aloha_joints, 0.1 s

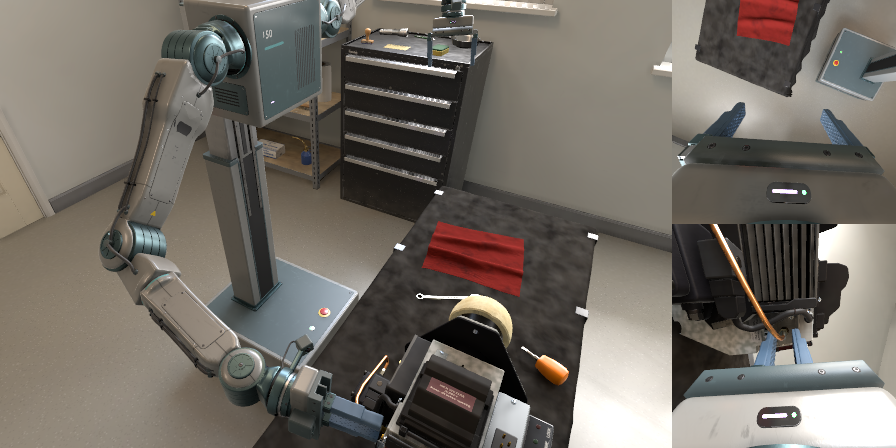R joints 5 45 74 140 -22 -8, 670 -578 188, 98 18 -6, 6 3 100, 22. L joints 6 104 126 -70 71 -41, 429 404 423, 19 -23 -96, -95 -29 -12, 110. Torso joints 778. Camera 775 -855 776, -41 69 -60, 86 51 0
[0.107, 1.809, 2.190, -1.230, 1.234, -0.711, 1.00, 0.095, 0.791, 1.294, 2.447, -0.380, -0.139, 0.20, 0.778]

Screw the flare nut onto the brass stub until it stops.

[0.108, 1.807, 2.190, -1.231, 1.235, -0.711, 1.00, 0.085, 0.798, 1.300, 2.466, -0.377, -0.149, 0.20, 0.778]
